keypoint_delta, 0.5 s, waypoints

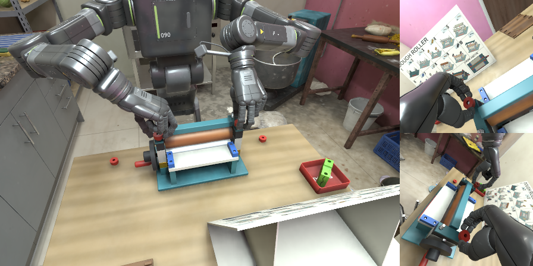R -115 367 439, 0 100 0, 99 0 12, 21, tips 15 31 124, 23 66 125, 6 68 125, -10 40 65, -21 39 59. L 103 368 486, 0 100 0, -23 0 97, 18, tips 16 -31 124, 24 -64 125, 6 -64 125, -10 -40 63, -21 -39 57. Base. Camera 1429, -1 64 76, 100 1 0

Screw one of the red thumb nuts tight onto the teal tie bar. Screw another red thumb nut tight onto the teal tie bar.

R501501501523499521477499480t501511497i500494499m500493498r500500495l501500495 L502500500521500480477500518t501482494i499508498m500508497r500500496l500499496 B500500500
